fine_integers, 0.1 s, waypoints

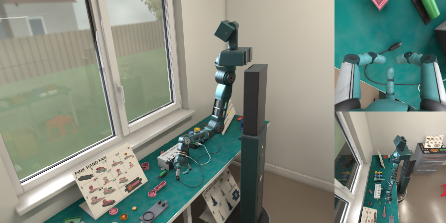R 254 370 811, 13 -5 -99, 18 -98 7, 25, tips 0 -20 137, 18 10 136, -18 10 136. Base. Camera -493 1473 1803, 55 -75 -37, -83 -55 -10
25421,36960,81075,30596,2874,1944,2479,0,-2050,13659,1801,1040,13633,-1800,1039,13637,0,0,0

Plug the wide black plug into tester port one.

27803,38998,77841,31136,2905,398,2458,0,-2012,13672,1762,1087,13640,-1768,1063,13637,-20,0,0
